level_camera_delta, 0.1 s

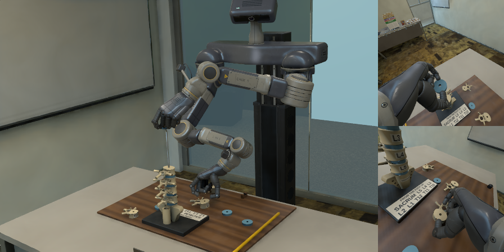R 15 738 1639, -20 91 -37, -92 -3 40, 26, tips 16 18 107, 16 75 108, 6 44 74, -10 40 66, -22 39 59. L -103 424 1524, -27 91 32, 77 0 64, 18, tips 17 -24 107, 17 -69 108, 6 -45 62, -10 -43 56, -22 -42 51. Base. Camera 780, -2 27 96, 100 6 0

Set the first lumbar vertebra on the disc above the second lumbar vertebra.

R500514500501499503500t500500500i500500500m500500499r500500500l501499500 L499506499500500500484t500495498i501507498m500500500r500501500l500500500 B500500500
